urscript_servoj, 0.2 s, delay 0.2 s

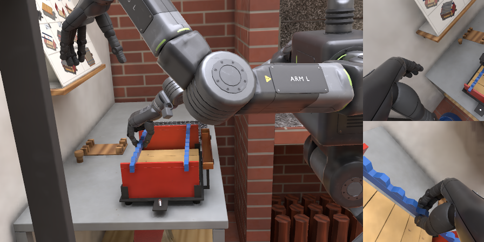R joints 51 24 -52 104 13 -95 45, 544 -133 952, 13 -21 -97, 99 0 13, 7, tips 15 32 125, 23 54 125, 7 54 126, -10 43 56, -22 42 50. L joints 94 25 -39 69 72 -103 16, 561 158 1268, -11 -16 -98, -90 43 3, 96, tips 15 12 123, 21 -106 124, 4 -106 125, -13 -107 122, -28 -104 102. Torso joints 325. Base. Camera 351 899 1364, 5 -95 -31, -100 -4 -5
servoj([0.8974, 0.4239, -0.9048, 1.8185, 0.2244, -1.6628, 0.7871]) # right
rq_move(237) # right
set_thumb([0.015, 0.032, 0.125]) # right
set_index([0.023, 0.054, 0.125]) # right
set_middle([0.007, 0.054, 0.126]) # right
set_ring([-0.010, 0.043, 0.056]) # right
set_little([-0.022, 0.042, 0.050]) # right
servoj([1.6422, 0.4376, -0.6769, 1.2127, 1.2486, -1.7906, 0.2796]) # left
rq_move(0) # left
set_thumb([0.015, 0.012, 0.123]) # left
set_index([0.021, -0.106, 0.124]) # left
set_middle([0.004, -0.106, 0.125]) # left
set_ring([-0.013, -0.107, 0.122]) # left
set_little([-0.028, -0.104, 0.102]) # left
set_torso([0.325])
set_base([0.000, 0.000, 0.0000])

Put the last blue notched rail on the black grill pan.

servoj([0.8958, 0.4243, -0.9055, 1.8167, 0.2229, -1.6603, 0.7876]) # right
rq_move(228) # right
set_thumb([0.015, 0.031, 0.125]) # right
set_index([0.024, 0.057, 0.125]) # right
set_middle([0.007, 0.056, 0.126]) # right
set_ring([-0.011, 0.043, 0.056]) # right
set_little([-0.021, 0.041, 0.051]) # right
set_base([0.000, 0.000, 0.0002])
